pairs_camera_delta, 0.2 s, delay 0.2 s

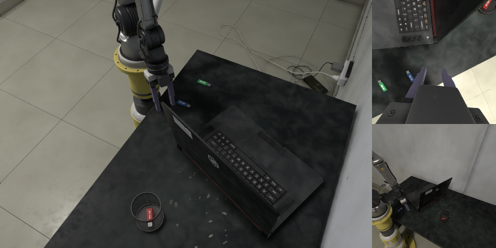R -67 -63 985, 10 72 69, -88 39 -28, 40. Camera 886, -1 -58 -81

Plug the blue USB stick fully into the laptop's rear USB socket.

position x=+45 y=-40 z=+79 rotation rx=+15.2 ry=-25.2 rz=-12.6
